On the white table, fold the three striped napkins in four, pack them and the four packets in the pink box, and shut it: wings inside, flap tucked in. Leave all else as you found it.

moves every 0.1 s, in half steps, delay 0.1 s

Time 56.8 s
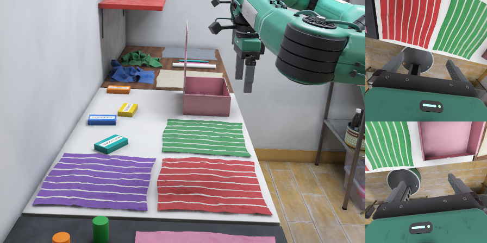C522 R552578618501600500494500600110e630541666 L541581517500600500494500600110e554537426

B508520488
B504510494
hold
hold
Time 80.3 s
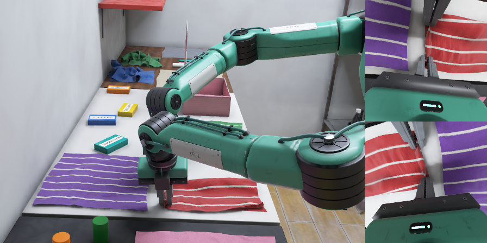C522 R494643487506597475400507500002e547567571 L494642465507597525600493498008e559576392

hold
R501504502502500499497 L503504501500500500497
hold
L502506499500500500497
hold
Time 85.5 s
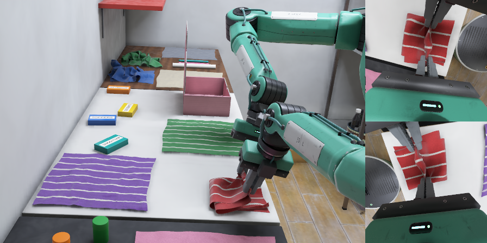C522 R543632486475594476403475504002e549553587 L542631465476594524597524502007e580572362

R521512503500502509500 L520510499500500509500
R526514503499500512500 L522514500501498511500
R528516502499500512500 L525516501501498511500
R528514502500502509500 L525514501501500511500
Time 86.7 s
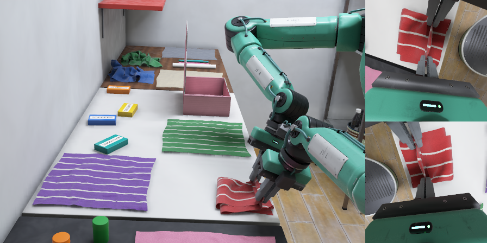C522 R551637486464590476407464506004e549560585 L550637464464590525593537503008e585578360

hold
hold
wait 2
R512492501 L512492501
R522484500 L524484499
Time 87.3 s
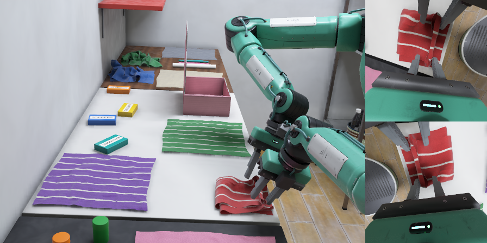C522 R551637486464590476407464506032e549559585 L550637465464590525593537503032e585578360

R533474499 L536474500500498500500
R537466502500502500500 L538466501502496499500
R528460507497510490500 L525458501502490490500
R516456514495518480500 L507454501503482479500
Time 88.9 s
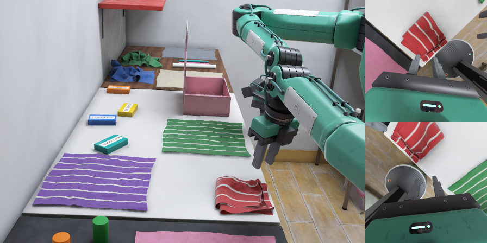C522 R561617505488598484421500562032e556552605 L549614467489598517580499560032e574568367

R501492524504534494500 L479492512496466493500
R502492523503534492500 L479492512496466493500
R502494523503534492500 L478494515497466495500
R502496523504534494500 L477494518496466495500
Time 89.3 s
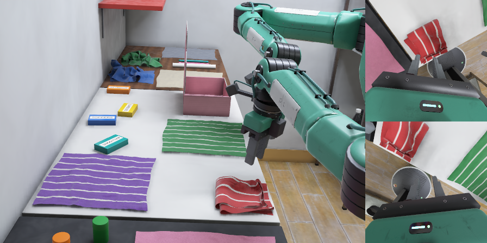C522 R561615510490599490442503582032e558550608 L543612470490599511560497580032e567568375

R502496521504534494500 L477494518495466494500
R503494521504534494500 L477494518496468493500e478494533
R503494521503532492500 L476496519496468493500e478492533
R502496519503532492500 L474496519497466495500
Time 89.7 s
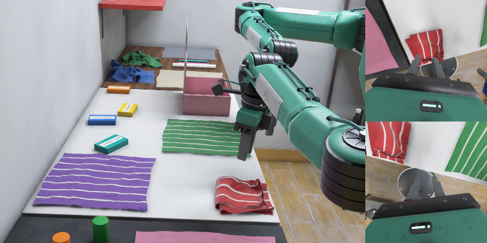C522 R561614515492600494462503593032e559550610 L539612473493600506541497591032e564568380

R502498519504534494500 L475498521497466495500
R502496517504534494500 L475496521495466494500
R503498514504530494500 L478496519496472495500
R503498510504524494500 L482498518498476496500
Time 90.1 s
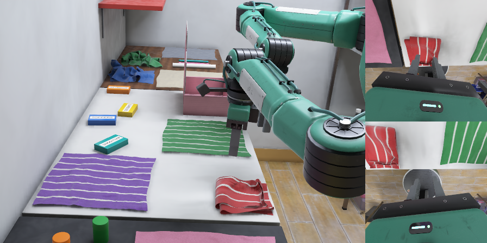C522 R561614519497600498487502599032e560550612 L533611478497600502516499599032e559567388

R503498505503518496500 L486498511498482496500
R502498504502512499500e500494500 L490498507499488498500
R504498503500506500500 L495498504500494500500
R503498501
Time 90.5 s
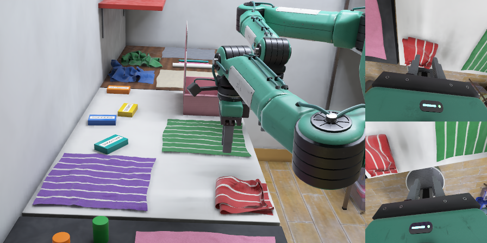C522 R561614521499600500502500600032e561550613 L529611481500600500501500600032e557567393

hold
hold
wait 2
R503498496 L503498496
hold
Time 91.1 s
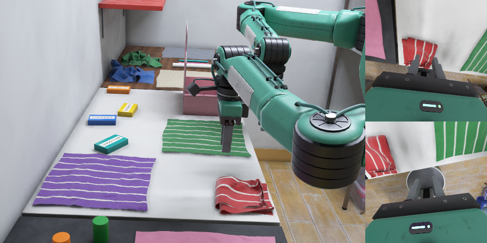C522 R561614521500600500502500600032e561550613 L529611481500600500501500600032e557567393

hold
hold
R498500492501500502528 L502500499502504499492
R496500482 L499500498504510498500
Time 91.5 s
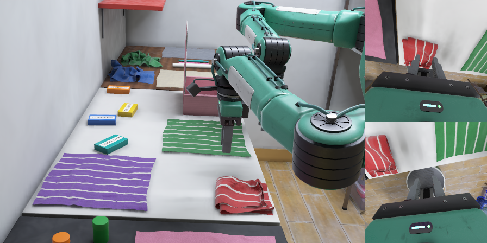C522 R561614520499600500502500600044e560550612 L529611480500600501502499600029e557568392

R493500472500500504500 L497500495507516496492
R490498465500500509500 L498500492508520494492
R487500455501500511500 L497500490512526492492
R484500450499500512500 L497502490514530493493
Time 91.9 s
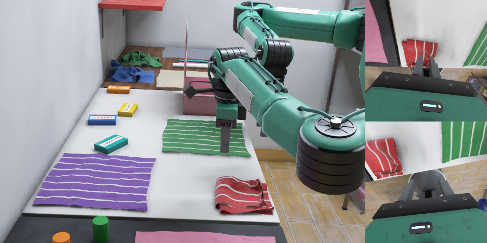C522 R558614512494600500502500600060e556550604 L528611479505600507517493598013e559569390

R484502450499500512500 L497506490514532493500
R483504452500500513500 L501506493514534491497
R484506454500500513500e479496448 L501508493514534491500
R485506456500500513500 L501510493514532491500
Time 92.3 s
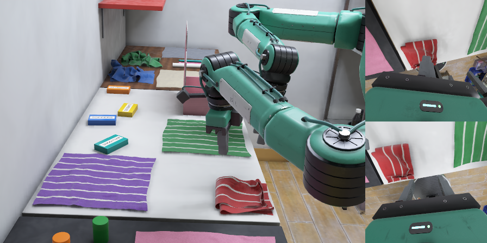C522 R554615502485599500502500600060e551550593 L527613477514598515540481590000e561572387

R486506458502500513500 L502510495514532491500
R487508460499500512500 L502512495514532493500
R488510461499498512500 L502514495514532493500
R490512465500498513500 L505516496514532491500e502510504
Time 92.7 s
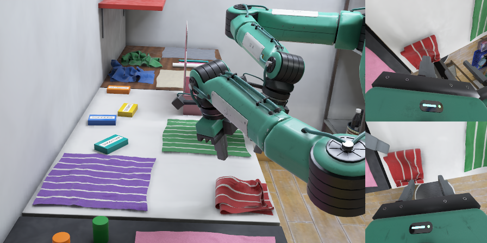C522 R551617493476597500501500600060e548550583 L527616476524595521558469575000e562575386

R490512465500500513500 L505518497514532491500
R490514467499500512500 L505518497514532493500
R491516469499500512500 L505520497514532491500
R491516469500500513500 L505522497514532491500
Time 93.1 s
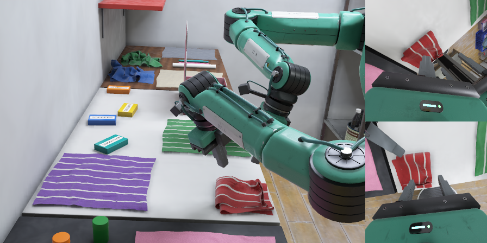C522 R548620486469595500501500600060e546552576 L528620475534591523571459558000e563577386

R492518470500500513500 L506524499514534491500
R491522473499500512500 L506526499514532493500
R494538474501500511500e498520463 L509540500513530494500
R495554476501500511500e499526465 L509552500511526495500
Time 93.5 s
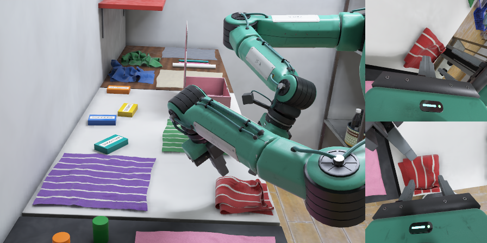C522 R546627479460591501502500600060e545555566 L529627474547586522579448532000e563583390

R496558482500500509500e501532470 L509554500508520494500
R498556487e503536479 L510548502505514497500
R501544493499500503500e503530488 L510536502502510499500
R501532497499500503500 L507526501502506499500
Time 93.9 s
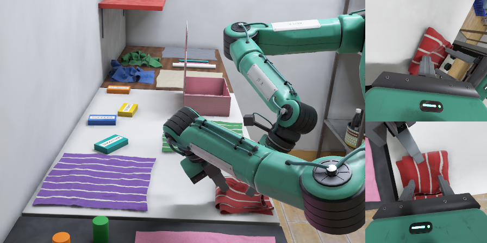C522 R545638476456590501502499600060e545561561 L530637475551583521581445520000e563587393

R502514499
L503502501
hold
hold
hold
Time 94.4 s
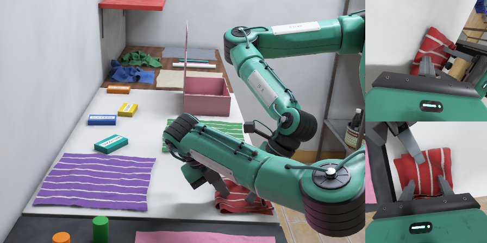C522 R545641475455589501502500600060e546563560 L531640474552583520581444519000e564589393

hold
R502498504 L502498504
hold
hold
L501498502
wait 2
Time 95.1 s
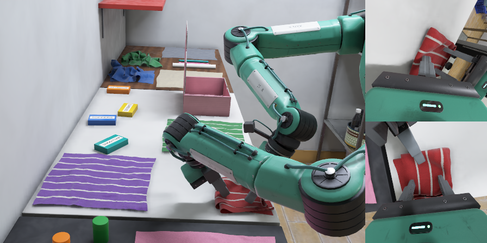C522 R545641476455589501502500600060e546563560 L531640475552583520581444519000e564589394

hold
L503500501
hold
L503502501
hold
L501502502
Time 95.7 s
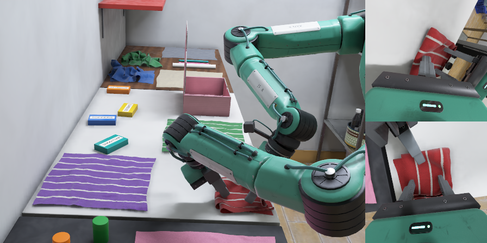C522 R545641476455589501502500600060e546563560 L531640475552583520581444519000e564589394

hold
L503502501
L503500501
hold
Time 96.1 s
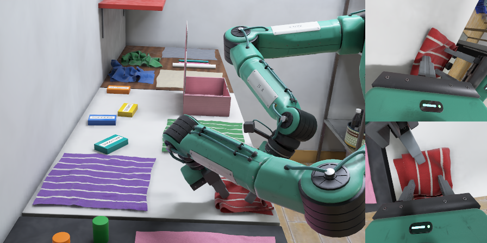C522 R545641476455589501502500600060e546563560 L531641475552583520581444519000e564590394

hold
R508500503
R517502503
R527502500499498503500 L503500501
R535500499
R538500499
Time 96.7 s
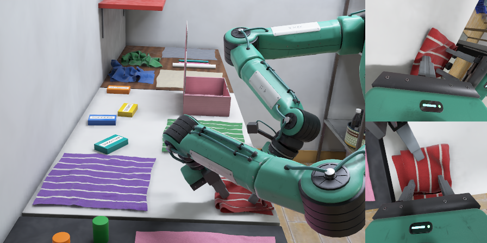C522 R548641476455589501501500600060e546564560 L531641475552583520581444519000e564590394

R538500501e501504488 L501502502
R538500501e500500487
R538498499 L503500501
R536496500
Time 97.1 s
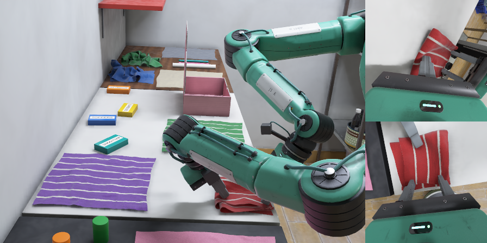C522 R557641476454589500501500600060e546566556 L531641475552583520581444519000e564590394

R536492500
R532482502
R526474503
R516468506500500496500
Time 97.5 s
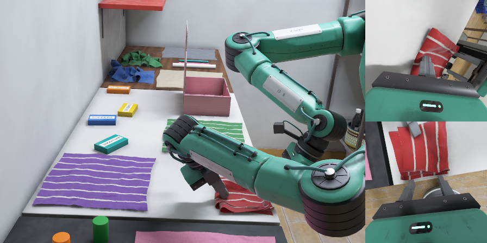C522 R563640476454589500501500600060e546567554 L531641475552583520581444519000e564590394

R509468509500500491500
R503468516499500489500
R502468519500500487500e497480535
R500470522500500487500e497476539
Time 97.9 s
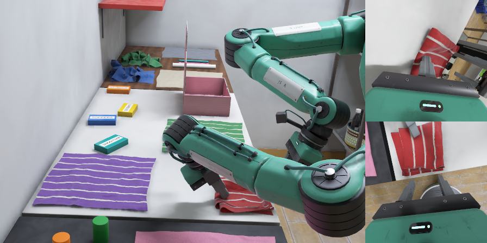C522 R565633478459591500501500600060e546564558 L531641475552583520581444519000e564590394

R496474524500500487500 L503502501
R493476526499502489500
R490478525500500491500
R493484521501500493500 L503500501
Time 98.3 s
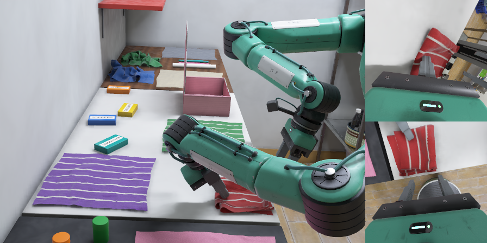C522 R564627483468595500501500600060e546559568 L531641475552583520581444519000e564589394

R494488516500500496500
R497492508
R499496503499500498500
hold
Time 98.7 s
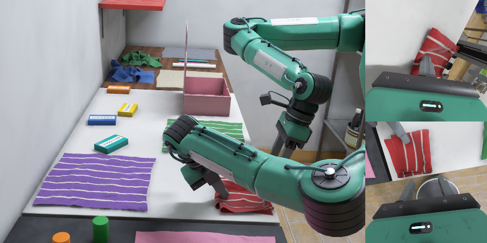C522 R563625486471596500501500600060e546558571 L531641475552583520581444519000e564589394

hold
hold
hold
R503500501
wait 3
R500496509500500500492 L499488503498498501532
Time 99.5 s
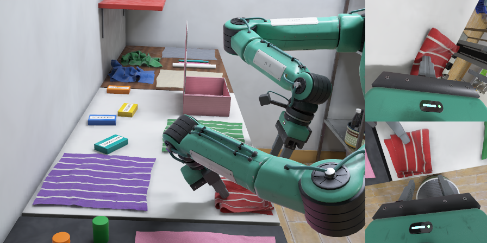C522 R563625486472596500501500600060e546558572 L531641475552583520581444519000e564589394

R501494520501500497500 L496474502496494502500
R500490531500500496492 L493460504495488504500
R497488539501500493492 L488448503494484505500
R497488548499502489492 L483442506490478507500
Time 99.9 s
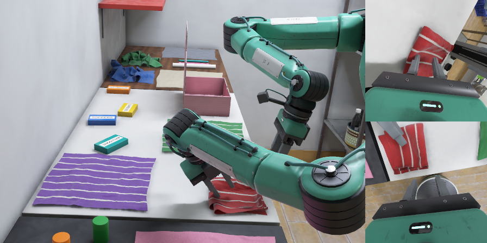C522 R562624489474596500501500600047e547558576 L530636475550584521581446524032e563588393

R497490553500502487492e515490564 L479446508488474508500
R497494548499500489493 L478464513488470508500
R497498539501500493500 L478484515486468507500
R499500534502500495500 L477494518486468507500
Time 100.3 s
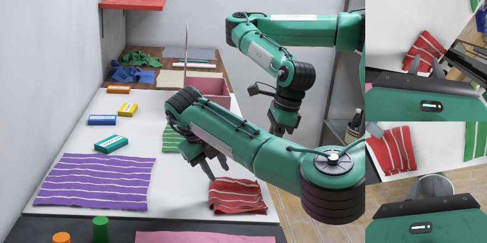C522 R561622500482598500501500600032e550556591 L525626477540589523576454546032e561582393

R500500531500500496500 L478496519486470509500
R500498531500500496500 L478498524486470509500e486484518
R499498530500500496500 L478496528486470509500
R498500528499500494500 L476496534486468509500
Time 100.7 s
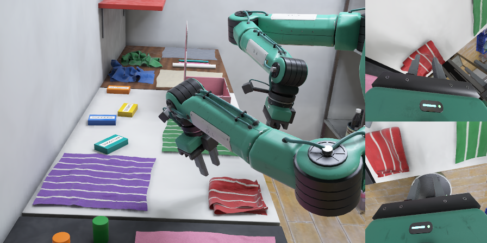C522 R561622506486599500501500600032e553556597 L520626481531593521567463564032e559580395

R499502525499500494500 L477498536486468509500
R501500524502500495500 L477496540486468509500
R502500521502500495500 L480496541486470509500
R501500520500500496500 L480498545488470508500
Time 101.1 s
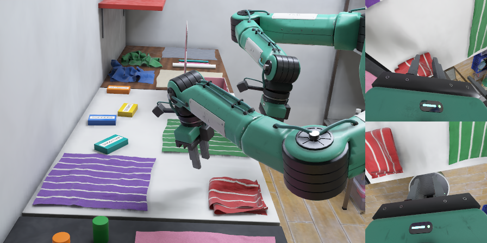C522 R560623512490599500501500600032e556556603 L515625489520596518551474582032e556577402

R500502518500500496500 L479498548489468510500
R501502515499500494500 L479498553487468511500
R502502513499500494500 L480498554486470509500
R501502511500500496500 L480498559486470509500
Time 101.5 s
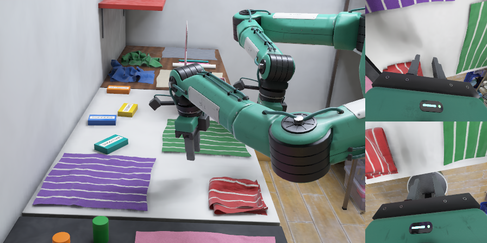C522 R560623516495600500501500600032e558557609 L509625501509599511529487595032e551575416

R500504509500500496500 L480498559486470509500e485482579
R502504504500500496500 L482496555488472508500e489484574
R503502501500500496500 L485496547490478507500e494486565
R502502499501500497500 L490498534494484505500
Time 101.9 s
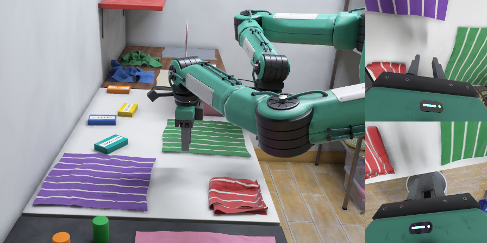C522 R560624518498600500501500600032e559557610 L505625512503600504511496599032e549572428

L494498523495488504500
L499498512
hold
hold
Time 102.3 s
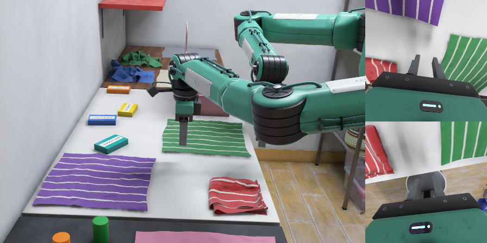C522 R560625518499600500501500600032e559557610 L503625518500600500502500600032e549570436

hold
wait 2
R503498496 L503500496
L502500495
hold
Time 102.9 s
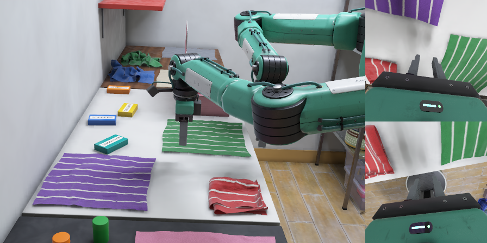C522 R560625518499600500501500600032e559557610 L503625518500600500502500600032e549571436

hold
hold
B502496499
B507485496
B514471493
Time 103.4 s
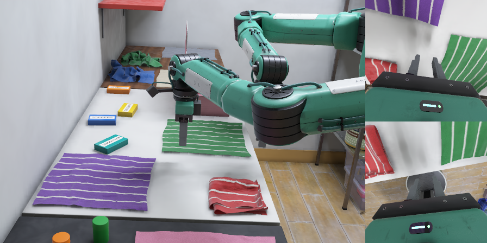C522 R560625518499600500501500600032e559557610 L503625518500600500502500600032e548571437

B519463492
B518463492
L503498501 B513472493
B506487497
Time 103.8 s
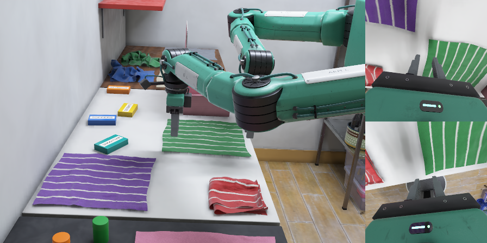C522 R553625535499600500504500600032e555557626 L496626536500600500504500600032e540571453

hold
hold
hold
hold
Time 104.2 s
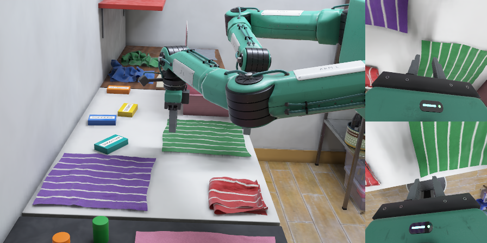C522 R552624537499600501504500600032e554557630 L496625538500600501505499600032e538571456

hold
hold
hold
hold
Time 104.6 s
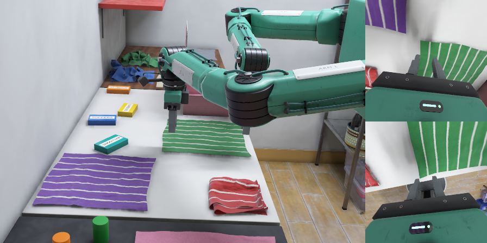C522 R552625539499600500504500600032e554557630 L495625540500600500505500600032e538571457

hold
R502510495 L498510496
R502522490500498500500 L496522493500498500500
R502538486 L493536490500496500500
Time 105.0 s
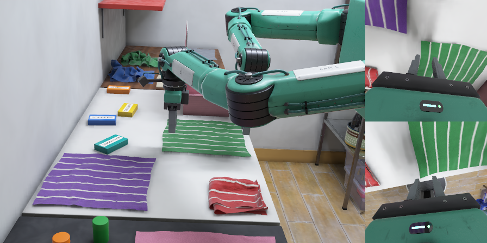C522 R552626538499600500504500600032e553559629 L495627539500600500505500600032e539572457

R500548487500496500500 L490544489501496502500
R500554491 L494550492501496502500
R502552495500498500500 L500548496
R503544496 L502538499
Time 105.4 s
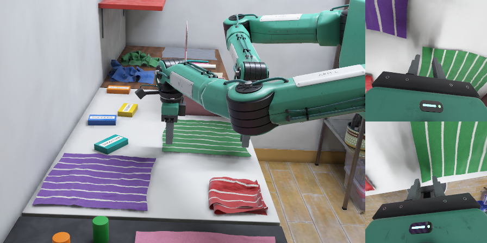C522 R552635536499600500502500600032e553564627 L493635538500600500502500600032e540576457

R502530499 L502526499
R502514499500500500500 L502512499500500500500
R502504499
hold
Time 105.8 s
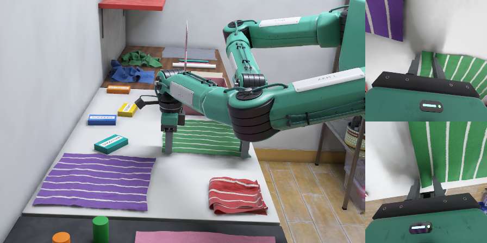C522 R552643536500600500501500600032e553568626 L493642538500600500502500600032e541579458

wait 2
R502500499 L504500498
R502502499 L504504498
R502504499 L501506497
R502504499 L501504497
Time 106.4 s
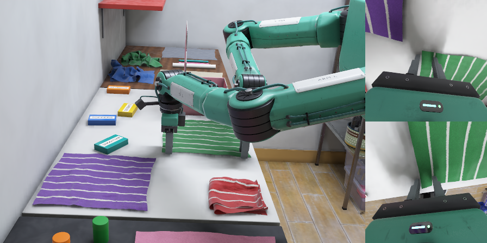C522 R552643536500600500501500600032e553569626 L493643538500600500502500600032e541580458

R502506499 L501504497
hold
L501506497
R502504499
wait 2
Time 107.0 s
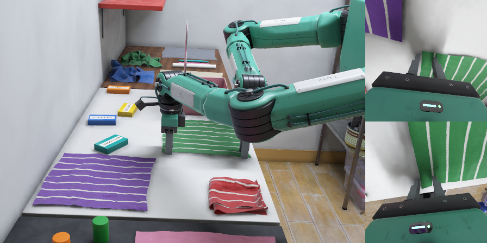C522 R552643536500600500501500600032e553569626 L493643538500600501502499600032e541580458

R502504499500500500492 L501504497498500501492
hold
R502504499500500500492 L501504497499500498492
hold
R501504497500500500492 L503504496498500501492
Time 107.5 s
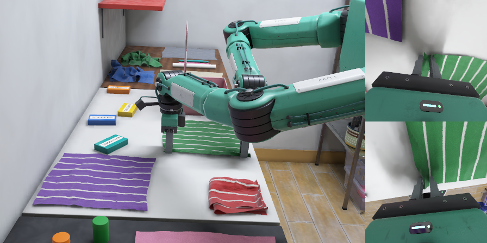C522 R552643536500600500501500600018e553569626 L493643538500600501502499600017e541580458

hold
R503504496500500500496 L503504496500498500496
hold
R502504499498500501497 L501504497499500498497
